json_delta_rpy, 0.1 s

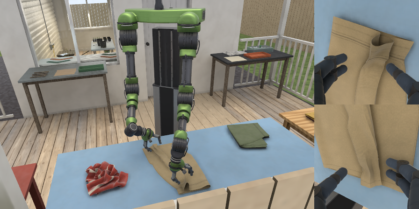R 323 68 859, -27 32 -91, 67 -61 -41, 71, tips 0 -45 146, 12 43 147, -12 43 147. L 529 360 858, -25 32 -91, 73 -56 -40, 71, tips 0 45 145, 12 -43 147, -12 -43 147. Base. Camera 1485 671 1857, -80 -39 -45, -42 91 -4

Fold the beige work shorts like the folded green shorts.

{"right": {"position": {"x": 0.9, "y": 5.0, "z": 0.8}, "rotation": {"roll": -1.5, "pitch": -1.7, "yaw": 0.5}, "grip": 0.63, "thumb": {"thumb_x": 0.0, "thumb_y": -1.4, "thumb_z": 0.0}, "index": {"index_x": 0.0, "index_y": 1.4, "index_z": 0.0}, "middle": {"middle_x": 0.0, "middle_y": 1.3, "middle_z": 0.0}}, "left": {"position": {"x": -2.4, "y": -1.7, "z": 0.3}, "rotation": {"roll": -1.5, "pitch": -1.3, "yaw": 0.3}, "grip": 0.63, "thumb": {"thumb_x": 0.0, "thumb_y": 1.3, "thumb_z": 0.0}, "index": {"index_x": 0.0, "index_y": -1.2, "index_z": 0.0}, "middle": {"middle_x": 0.0, "middle_y": -1.2, "middle_z": 0.0}}}
